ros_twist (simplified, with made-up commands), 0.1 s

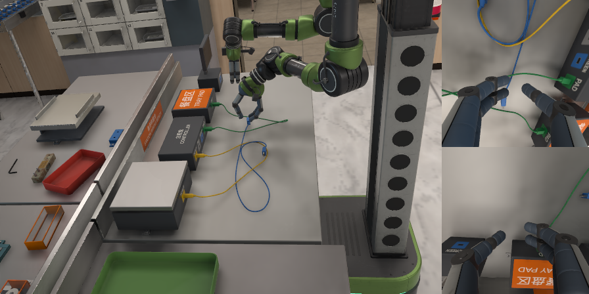R 457 -295 111, 8 2 -100, -16 99 0, 30, tips 0 -25 145, 12 23 147, -12 23 147. L 390 -36 79, 27 4 -96, 95 16 27, 19, tips 0 19 145, 12 -18 147, -12 -17 147. Base. Camera 186 1294 866, 19 -81 -56, -98 -14 -14

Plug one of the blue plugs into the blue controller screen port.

right_twist: {linear: {x: 0.000, y: 0.000, z: 0.000}, angular: {x: 0.00, y: 0.00, z: 0.00}}
right_gripper: {position: 0.030}
right_thumb: {thumb_x: 0.000, thumb_y: 0.000, thumb_z: 0.000}
right_index: {index_x: 0.000, index_y: 0.000, index_z: 0.000}
right_middle: {middle_x: 0.000, middle_y: 0.000, middle_z: 0.000}
left_twist: {linear: {x: -0.025, y: -0.220, z: -0.013}, angular: {x: 0.01, y: -0.05, z: -0.68}}
left_gripper: {position: 0.020}
left_thumb: {thumb_x: 0.000, thumb_y: 0.000, thumb_z: 0.000}
left_index: {index_x: 0.000, index_y: 0.000, index_z: 0.000}
left_middle: {middle_x: 0.000, middle_y: 0.000, middle_z: 0.000}
cmd_vel: {linear: {x: 0.000, y: 0.000}, angular: {z: 0.00}}
